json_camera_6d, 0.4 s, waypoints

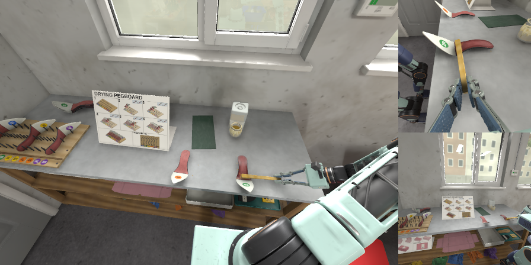R 382 222 779, -75 25 61, 8 -89 46, 13. Base. Head 6 49. Camera 763, 0 -66 -75
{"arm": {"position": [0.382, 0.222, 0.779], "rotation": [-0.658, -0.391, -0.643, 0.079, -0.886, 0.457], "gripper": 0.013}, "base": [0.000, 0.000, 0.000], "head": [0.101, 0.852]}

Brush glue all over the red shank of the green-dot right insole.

{"arm": {"position": [0.390, 0.223, 0.776], "rotation": [-0.658, -0.392, -0.643, 0.081, -0.886, 0.457], "gripper": 0.009}, "base": [0.000, 0.000, 0.000], "head": [0.098, 0.850]}
